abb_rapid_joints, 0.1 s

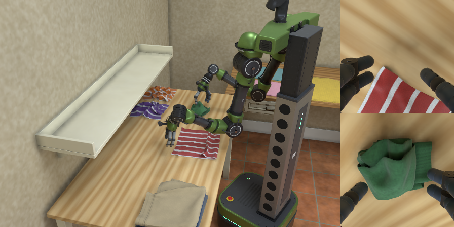R joints -20 11 107 35 -88 134, 506 16 78, 2 9 -100, -27 -96 -9, 77, tips 0 -48 146, 12 47 147, -12 47 146. L joints 57 3 118 43 -106 99, 373 528 86, 14 18 -97, 80 -61 0, 60, tips 0 39 145, 12 -38 146, -12 -38 146. Torso joints 588. Base. Camera -659 1669 1182, 57 -64 -51, -76 -65 -2
T_ROB_R: MoveAbsJ [-20.3,10.6,107.1,35.3,-87.6,134.0], vmax, fine, tool0;
T_ROB_R: g_MoveTo 77.0;
T_ROB_R: Set_thumb [0.0,-47.5,145.6];
T_ROB_R: Set_index [11.5,46.6,146.8];
T_ROB_R: Set_middle [-11.5,46.6,146.4];
T_ROB_L: MoveAbsJ [56.7,3.2,118.3,43.1,-105.9,99.4], vmax, fine, tool0;
T_ROB_L: g_MoveTo 60.0;
T_ROB_L: Set_thumb [0.0,39.0,145.3];
T_ROB_L: Set_index [11.5,-38.0,146.2];
T_ROB_L: Set_middle [-11.5,-38.2,146.1];
Set_torso [588.1];
Set_base [0.0,0.0,0.0];

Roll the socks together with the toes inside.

T_ROB_R: MoveAbsJ [-23.4,14.2,106.0,30.1,-92.0,137.6], vmax, fine, tool0;
T_ROB_R: g_MoveTo 77.5;
T_ROB_R: Set_thumb [0.0,-48.0,145.6];
T_ROB_R: Set_index [11.5,47.1,146.8];
T_ROB_R: Set_middle [-11.5,47.1,146.4];
T_ROB_L: g_MoveTo 60.4;
T_ROB_L: Set_thumb [0.0,39.5,145.3];
T_ROB_L: Set_index [11.5,-38.2,146.2];
T_ROB_L: Set_middle [-11.5,-38.5,146.1];
Set_base [0.1,-0.1,0.0];
